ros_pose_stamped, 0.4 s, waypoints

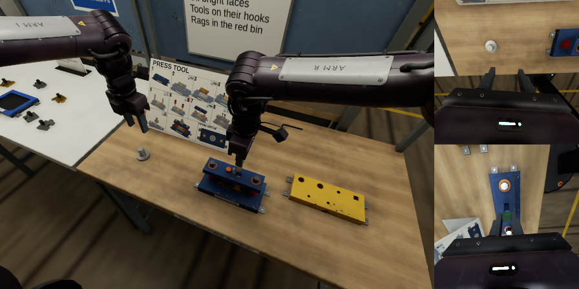R 507 15 188, 0 0 -100, -98 22 0, 18. L 554 349 222, 0 0 -100, -34 -94 0, 49. Base. Camera 135 17 668, 65 12 -75, 18 -98 0
right_pose: {position: {x: 0.5067, y: 0.0152, z: 0.1876}, orientation: {x: 0.624, y: -0.781, z: -0.001, w: 0.002}}
right_gripper: {position: 0.0182}
left_pose: {position: {x: 0.5536, y: 0.3492, z: 0.2223}, orientation: {x: 0.985, y: -0.172, z: 0.000, w: 0.000}}
left_gripper: {position: 0.0491}
base: {forward: 0.0000, left: 0.0000, turn_left: 0.000}

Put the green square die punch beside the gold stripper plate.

right_pose: {position: {x: 0.5069, y: 0.0144, z: 0.1777}, orientation: {x: 0.625, y: -0.780, z: -0.001, w: 0.002}}
right_gripper: {position: 0.0000}
left_pose: {position: {x: 0.5535, y: 0.3487, z: 0.2224}, orientation: {x: 0.985, y: -0.170, z: -0.002, w: -0.002}}
base: {forward: 0.0009, left: -0.0002, turn_left: 0.000}
